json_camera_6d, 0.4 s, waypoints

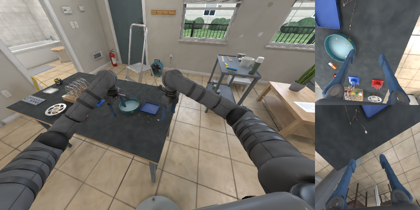R 70 61 669, 0 74 68, 66 -50 55, 80. L -257 32 703, -5 64 77, -45 67 -59, 80. Camera 633, 0 -74 -67
{"right": {"position": [0.070, 0.061, 0.669], "rotation": [-0.750, -0.449, 0.486, 0.662, -0.505, 0.555], "gripper": 0.080}, "left": {"position": [-0.257, 0.032, 0.703], "rotation": [0.894, 0.370, -0.254, -0.446, 0.673, -0.590], "gripper": 0.080}}

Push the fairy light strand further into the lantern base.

{"right": {"position": [0.069, 0.061, 0.669], "rotation": [-0.750, -0.447, 0.488, 0.662, -0.504, 0.555], "gripper": 0.080}, "left": {"position": [-0.261, 0.033, 0.699], "rotation": [0.894, 0.360, -0.268, -0.447, 0.662, -0.601], "gripper": 0.081}}
